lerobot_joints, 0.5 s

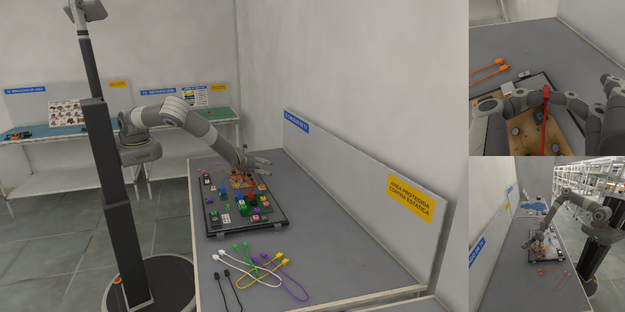R joints 78 72 47 108 35 22 -54, 627 -160 81, 65 52 -55, 65 -76 5, 5, tips 0 -17 157, 30 100 174, 0 12 159, -30 102 173. Torso joints 882. Base. Camera -148 -1444 739, 43 83 -36, 87 -48 -6
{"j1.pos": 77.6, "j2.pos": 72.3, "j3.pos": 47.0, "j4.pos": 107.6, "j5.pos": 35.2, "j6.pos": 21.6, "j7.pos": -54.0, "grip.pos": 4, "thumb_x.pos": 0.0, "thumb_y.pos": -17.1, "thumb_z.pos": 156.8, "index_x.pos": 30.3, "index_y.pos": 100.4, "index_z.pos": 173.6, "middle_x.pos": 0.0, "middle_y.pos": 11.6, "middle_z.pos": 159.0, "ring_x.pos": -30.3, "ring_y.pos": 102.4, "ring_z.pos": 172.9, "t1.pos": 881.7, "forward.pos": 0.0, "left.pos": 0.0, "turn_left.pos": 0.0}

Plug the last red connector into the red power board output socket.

{"j1.pos": 63.9, "j2.pos": 50.4, "j3.pos": 35.1, "j4.pos": 106.6, "j5.pos": 25.7, "j6.pos": 34.5, "j7.pos": -20.7, "grip.pos": 0, "thumb_x.pos": 0.0, "thumb_y.pos": 4.9, "thumb_z.pos": 143.8, "index_x.pos": 30.3, "index_y.pos": 95.4, "index_z.pos": 175.6, "middle_x.pos": 0.0, "middle_y.pos": -20.6, "middle_z.pos": 133.4, "ring_x.pos": -30.3, "ring_y.pos": 96.9, "ring_z.pos": 175.7, "t1.pos": 882.2, "forward.pos": 0.0, "left.pos": 0.0, "turn_left.pos": 0.0}
